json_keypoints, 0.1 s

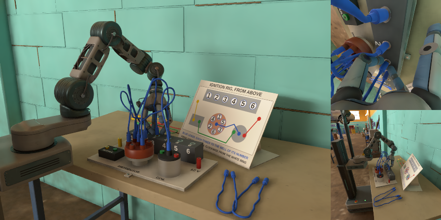R 492 -197 88, -36 -36 -86, 79 -61 -8, 20, tips 0 -20 157, 123 0 139, 0 19 157, -123 0 139. Base. Camera -415 -1076 529, 71 65 -27, 67 -74 -2
{"arm": {"points": [535.3, -154.6, 191.3, 476.0, -185.2, 89.6, 507.2, -209.5, 86.4], "thumb": [0.0, -19.5, 157.5], "index": [123.3, 0.0, 138.8], "middle": [0.0, 19.1, 157.2], "ring": [-123.0, 0.0, 139.1]}, "base": [0.0, 0.0, 0.000]}

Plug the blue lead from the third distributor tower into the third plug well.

{"arm": {"points": [529.0, -152.4, 198.2, 473.0, -184.2, 94.7, 506.9, -209.6, 92.9], "thumb": [0.0, -20.6, 157.4], "index": [124.3, 0.0, 138.3], "middle": [0.0, 20.1, 157.2], "ring": [-123.9, 0.0, 137.6]}}
